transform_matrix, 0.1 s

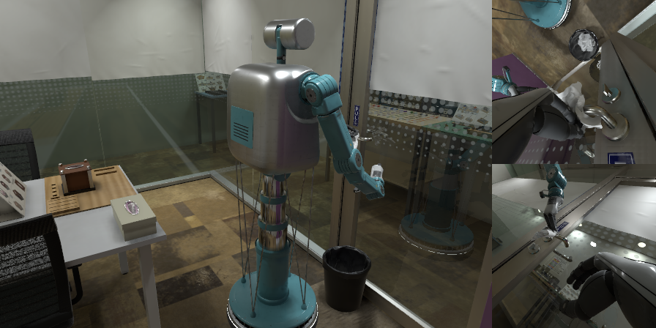R 526 -143 862, 72 48 -50, 42 27 87, 30, tips 15 24 124, 24 69 126, 7 70 125. L 605 89 1025, 95 -18 -27, 32 48 81, 0, tips 13 -42 125, 21 -49 125, 4 -49 126. Base. Camera -866 -1213 1517, 48 81 -34, 86 -52 -2
right matrix: -0.551 0.419 0.722 0.526 0.834 0.274 0.478 -0.143 0.002 0.866 -0.500 0.862; gripper: 0.030; thumb: 0.015 0.024 0.124; index: 0.024 0.069 0.126; middle: 0.007 0.070 0.125
left matrix: 0.014 0.322 0.947 0.605 0.856 0.485 -0.178 0.089 -0.516 0.813 -0.269 1.025; gripper: 0.000; thumb: 0.013 -0.042 0.125; index: 0.021 -0.049 0.125; middle: 0.004 -0.049 0.126
base: 0.000 0.000 0.000

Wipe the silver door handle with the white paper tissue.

right matrix: -0.551 0.419 0.721 0.527 0.834 0.274 0.478 -0.144 0.003 0.866 -0.500 0.861
left matrix: 0.013 0.323 0.946 0.604 0.856 0.485 -0.177 0.053 -0.516 0.813 -0.271 1.022; thumb: 0.016 -0.058 0.120; index: 0.020 -0.040 0.121; middle: 0.005 -0.043 0.123
